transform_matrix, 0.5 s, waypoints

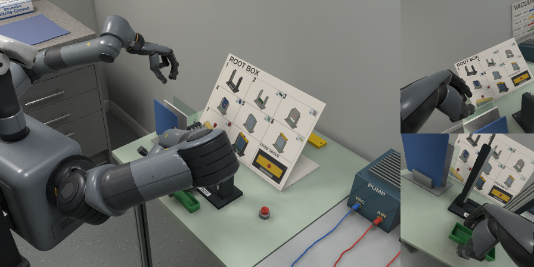R 398 -183 28, -1 19 -98, 96 -28 -6, 44, tips 17 16 123, 26 77 125, 6 77 124, -13 40 67. L 578 -3 273, 4 -31 -95, -96 25 -12, 15, tips 17 -31 123, 25 -63 124, 6 -62 124, -13 -40 67. Base. Camera -314 -786 943, 64 47 -60, 59 -81 0
right matrix: 0.288 0.958 -0.006 0.398 0.940 -0.282 0.194 -0.183 0.184 -0.061 -0.981 0.028; gripper: 0.044; thumb: 0.017 0.016 0.123; index: 0.026 0.077 0.125; middle: 0.006 0.077 0.124; ring: -0.013 0.040 0.067
left matrix: -0.276 -0.960 0.036 0.578 -0.915 0.251 -0.314 -0.003 0.293 -0.120 -0.949 0.273; gripper: 0.015; thumb: 0.017 -0.031 0.123; index: 0.025 -0.063 0.124; middle: 0.006 -0.062 0.124; ring: -0.013 -0.040 0.067
base: 0.000 0.000 0.000

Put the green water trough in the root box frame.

right matrix: 0.297 0.955 -0.004 0.399 0.937 -0.290 0.194 -0.183 0.184 -0.061 -0.981 0.028; gripper: 0.029; thumb: 0.017 0.024 0.123; index: 0.026 0.068 0.125; middle: 0.006 0.068 0.124; ring: -0.013 0.040 0.066
left matrix: -0.276 -0.960 0.036 0.578 -0.915 0.251 -0.315 -0.003 0.293 -0.120 -0.949 0.273; middle: 0.006 -0.062 0.123
